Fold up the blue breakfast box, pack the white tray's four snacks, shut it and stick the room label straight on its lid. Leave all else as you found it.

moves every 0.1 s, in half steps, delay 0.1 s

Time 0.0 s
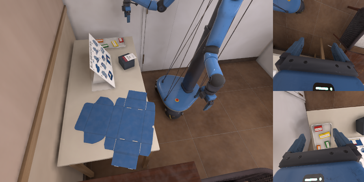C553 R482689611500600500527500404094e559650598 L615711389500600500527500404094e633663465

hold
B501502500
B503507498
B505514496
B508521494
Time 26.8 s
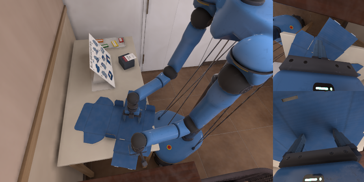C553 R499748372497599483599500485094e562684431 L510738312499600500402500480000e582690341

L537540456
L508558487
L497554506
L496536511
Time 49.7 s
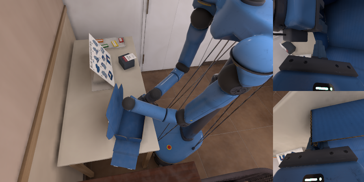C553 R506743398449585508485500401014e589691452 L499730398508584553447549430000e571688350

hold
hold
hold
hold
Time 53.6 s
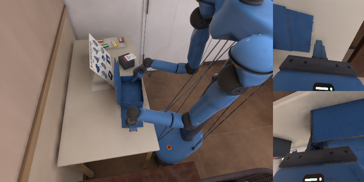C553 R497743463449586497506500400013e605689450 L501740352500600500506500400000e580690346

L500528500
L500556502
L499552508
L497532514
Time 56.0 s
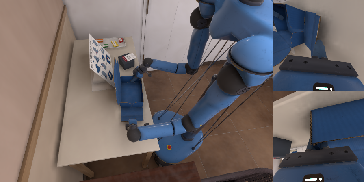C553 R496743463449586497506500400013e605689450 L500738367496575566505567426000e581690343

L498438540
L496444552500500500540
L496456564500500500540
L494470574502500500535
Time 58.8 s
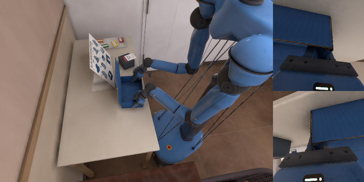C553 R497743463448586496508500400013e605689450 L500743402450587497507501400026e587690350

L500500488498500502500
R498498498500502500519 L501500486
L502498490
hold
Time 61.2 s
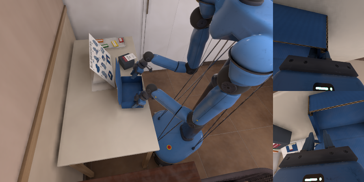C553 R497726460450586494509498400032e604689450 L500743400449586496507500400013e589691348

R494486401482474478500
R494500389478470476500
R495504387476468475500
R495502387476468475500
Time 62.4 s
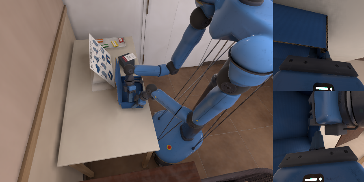C553 R495728399503586449546453425000e570688448 L500743400449586496507500400013e589691348

hold
R500510500 L500500500500500500508
R500520500
R500528502
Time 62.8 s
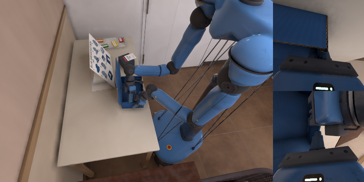C553 R495728399503585448546453425000e570688448 L500743400449586496507500400013e589690348

R500536502
R500536502 L500496500500500502508
hold
L500498500500500500500
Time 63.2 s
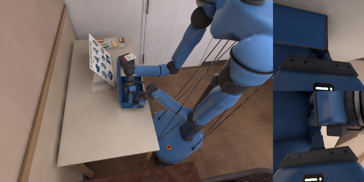C553 R495729399503585447546451426000e570688448 L500743400448586496507500400014e589690348

hold
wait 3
L496502499
hold
hold
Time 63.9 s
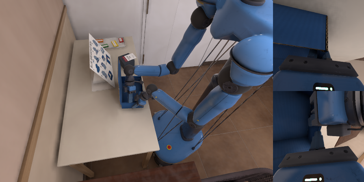C553 R495729399504584446546451426000e570688448 L500743400448586497507500400014e589690348

hold
R502514502 L496502499500500500518
R500494508
R499472538
R496452573506502501500 L500494500
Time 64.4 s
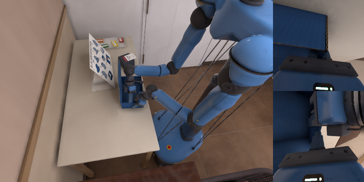C553 R495729400504585448546452425000e570689449 L500743400448586497507500400018e589691348

R501458594516510499500 L504452501
R503472604525518497500 L504410499
R502482608531524496500 L501394492
R502488610535528496500 L496402479
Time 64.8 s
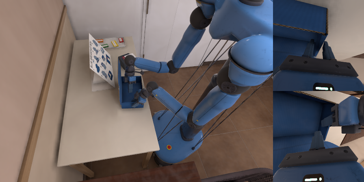C553 R495720419501590457540460417000e571689451 L500733400448586497507500400032e589691348

R502488610536530503500 L489428449496498497500
R502488610535530509500 L483452417
R502488610533526508500 L480464401494496497500
R502488610529522508500 L482468399494494497500
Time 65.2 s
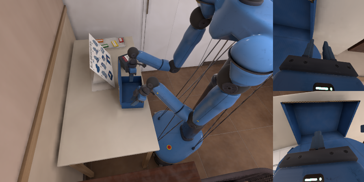C553 R495718443492598482520483403000e574689453 L498716389449586495507499400032e590691347

R502492610524516504500 L480468401494494497500
R500496610518512501500 L478470400494496497500
R496498609513506498500 L478468400494496499500
R496498607509502498500 L478468400494494499500
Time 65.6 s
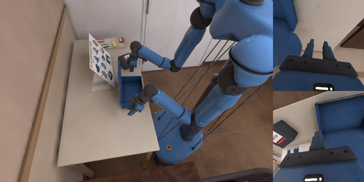C553 R496716467488599500508501400000e575689455 L494709367452587491510495401032e590691346

R498498606505502497500 L478468400494494499500
R499500604503500496500 L480468399494496499500
R497500603503500496500 L480468399494498499500
R497500603501500494500 L478468400492498499500
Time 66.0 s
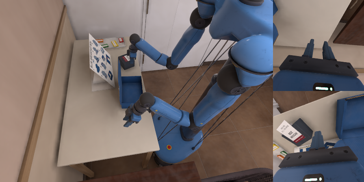C553 R495716493491600503507504400000e568687463 L489701342453587486514491401032e584690345

R499500604500500492500 L478468400492498499500
R499500604500500492500 L480468401492500499500
R499498604498500491500 L480468401493502497500
R501498594496500491500 L480468401493502495500
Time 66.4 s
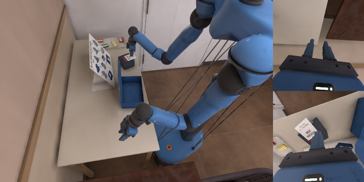C553 R495716515496600502507502400000e559683474 L484694320455587482513486402032e574689341

R501498557 L480466401493504495500
R501500518500500498500 L480468401493506495500
L482468401495508493500
L483470407495510493500
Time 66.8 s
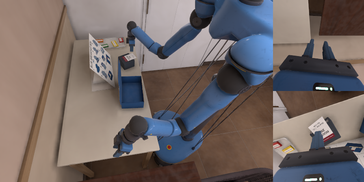C553 R495716526500600500507500400000e556680479 L480688301457588479509482402032e564686335

L490482443
L497494481
R500500502
hold
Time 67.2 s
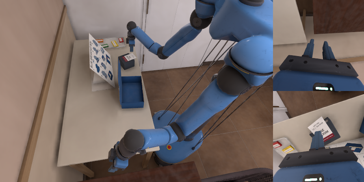C553 R495715525500600500507500400000e556680479 L478684287459589480504480402032e558682327

L502498502500500500500
L500500500
hold
R500498498
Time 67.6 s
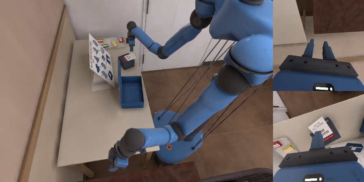C553 R495716526500600500507500400000e556680479 L478684288459589480504480402032e558682328

hold
R500500500
hold
hold
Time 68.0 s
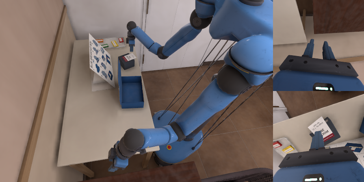C553 R495715525500600500507500400000e556680479 L478684288459589480504480402032e558682327

B500498501
B500494504
B499487508
B499479513
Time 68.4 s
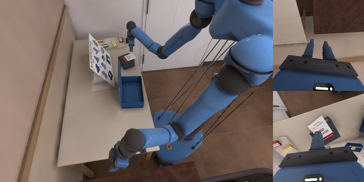C553 R494715526500600501508501400000e555680480 L479684288459589480505480402032e558682328

B498472517
B498466520
B498460523
B499455527
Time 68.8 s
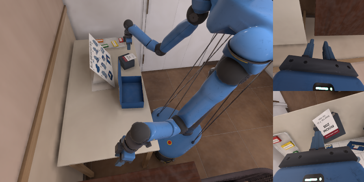C553 R487715532500600500513500401000e552680488 L486684294460589477510480403032e562682337

B499452530
B498449532
B498445534
B498443535
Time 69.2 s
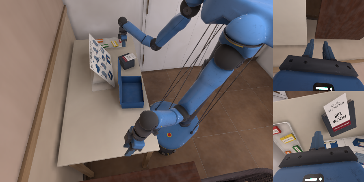C553 R475715542500600500523500403000e544680504 L496684305463589474520480404032e567682354

B498442536
B498442536
B499442535
B499443534
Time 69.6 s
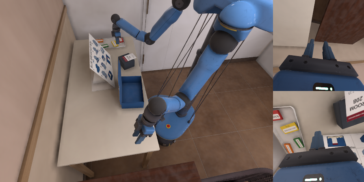C553 R460715552500600500533500406000e532680521 L507684319466589469530480407032e572682375

B498446533
B498449532
B498454529
B498458526
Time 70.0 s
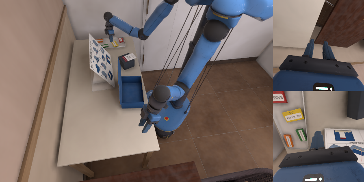C553 R444716560500600500543500410000e519680537 L514684333469589466539479410032e574682396

B498463523
B499469519
B499475515
B499482511
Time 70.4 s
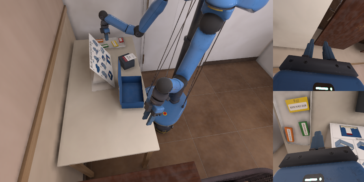C553 R434716564500600500548500413000e510680547 L519684342471589464545479413032e575682410

B499489507
hold
hold
hold
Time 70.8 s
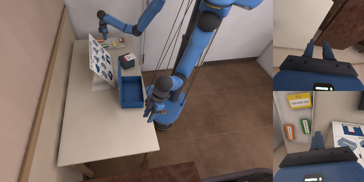C553 R432716565500600500550500413000e507680550 L520684344472589464547479414032e575682415

hold
hold
hold
hold
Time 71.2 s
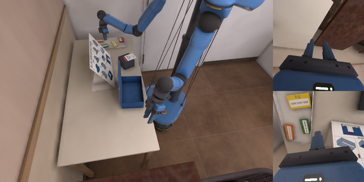C553 R432715565500600500550500413000e507680549 L520684344472589464547480414032e575682414

hold
hold
R509508514500478500540
R517520530500454500540
